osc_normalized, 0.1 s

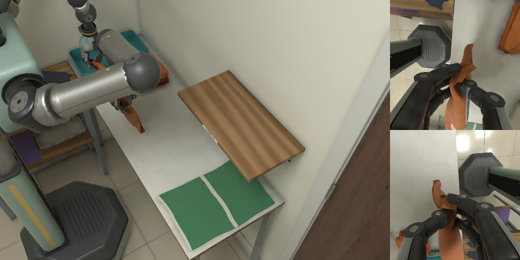R 365 -124 1055, -6 0 -100, -100 0 6, 3, tips 0 -12 145, 23 -4 144, 0 9 148, -23 0 146. L 366 157 1058, -6 0 -100, 100 2 -6, 5, tips 0 10 145, 23 1 146, 0 -12 147, -23 -6 146. Base. Camera 80 -1090 2130, 33 53 -78, 85 -52 1

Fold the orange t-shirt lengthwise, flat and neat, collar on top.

[-0.033, -0.032, -0.002, 0.000, 0.000, 0.000, 1.00, 0.000, 0.000, 0.000, 0.000, 0.000, 0.000, 0.000, 0.000, 0.000, 0.000, 0.000, 0.000, -0.036, -0.036, -0.002, 0.000, 0.000, 0.000, 1.00, 0.000, 0.000, 0.000, 0.000, 0.000, 0.000, 0.000, 0.000, 0.000, 0.000, 0.000, 0.000, 0.000, 0.000, 0.000]
